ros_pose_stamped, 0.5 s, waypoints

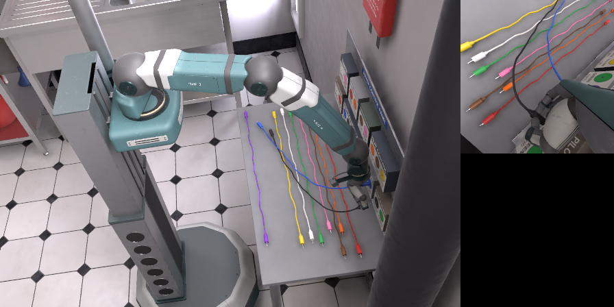R 650 -218 102, 23 -64 -74, 0 76 -66, 2, tips 18 34 106, 19 58 107, 7 45 63. Camera 324 -976 1359, -4 64 -76, 99 -9 -13
pose: {position: {x: 0.6501, y: -0.2180, z: 0.1022}, orientation: {x: -0.040, y: 0.931, z: -0.347, w: 0.107}}
gripper: {position: 0.0021}
thumb: {thumb_x: 0.0178, thumb_y: 0.0341, thumb_z: 0.1064}
index: {index_x: 0.0186, index_y: 0.0577, index_z: 0.1074}
middle: {middle_x: 0.0068, middle_y: 0.0448, middle_z: 0.0630}

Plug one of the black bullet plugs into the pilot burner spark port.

pose: {position: {x: 0.5723, y: -0.2208, z: 0.0996}, orientation: {x: 0.040, y: 0.936, z: -0.341, w: 0.071}}
gripper: {position: 0.0000}
thumb: {thumb_x: 0.0179, thumb_y: 0.0389, thumb_z: 0.1044}
index: {index_x: 0.0189, index_y: 0.0527, index_z: 0.1051}
middle: {middle_x: 0.0068, middle_y: 0.0448, middle_z: 0.0632}
